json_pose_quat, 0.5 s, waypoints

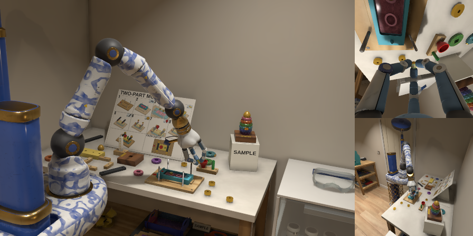R 439 -340 97, 34 -30 -89, 87 -26 42, 9, tips 0 -13 146, 11 6 146, -11 6 147. Base. Camera -925 -798 708, 89 36 -29, 39 -92 4
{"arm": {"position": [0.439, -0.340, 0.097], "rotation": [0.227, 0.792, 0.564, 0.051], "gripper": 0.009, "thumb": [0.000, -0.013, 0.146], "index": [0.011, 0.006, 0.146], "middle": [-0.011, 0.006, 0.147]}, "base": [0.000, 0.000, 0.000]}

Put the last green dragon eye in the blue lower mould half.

{"arm": {"position": [0.399, -0.278, 0.066], "rotation": [0.003, 0.879, 0.477, 0.002], "gripper": 0.000, "thumb": [0.000, -0.007, 0.143], "index": [0.002, 0.002, 0.142], "middle": [-0.002, 0.001, 0.142]}}
